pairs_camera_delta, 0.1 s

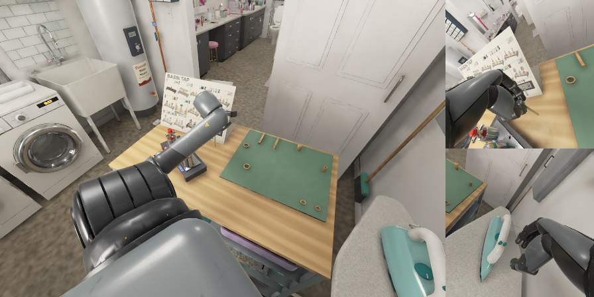R 525 302 315, 0 71 71, 69 -51 51, 34, tips 17 21 123, 26 72 125, 6 72 125, -15 72 121. L -33 -85 781, 0 69 73, 0 73 -69, 6, tips 17 -34 123, 24 -57 125, 6 -57 124, -14 -43 57. Base. Head 54 45. Camera 1545, 0 -71 -71

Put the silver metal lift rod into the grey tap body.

R: position x=+0 y=+0 z=+0 grip=+1 thumb thumb_x=+0 thumb_y=+0 thumb_z=+0 index index_x=+0 index_y=+0 index_z=+0 middle middle_x=+0 middle_y=+0 middle_z=+0 ring ring_x=+0 ring_y=+0 ring_z=+0 | L: position x=-56 y=+1 z=-3 rotation rx=+0.0 ry=-2.3 rz=-2.4 grip=-6 thumb thumb_x=+1 thumb_y=-11 thumb_z=-3 index index_x=-1 index_y=+6 index_z=-2 middle middle_x=+0 middle_y=+4 middle_z=-2 ring ring_x=+0 ring_y=+1 ring_z=+0 | base forward=+0 left=+0 turn_left=+0.0 | head pan=+0.1 tilt=+0.0
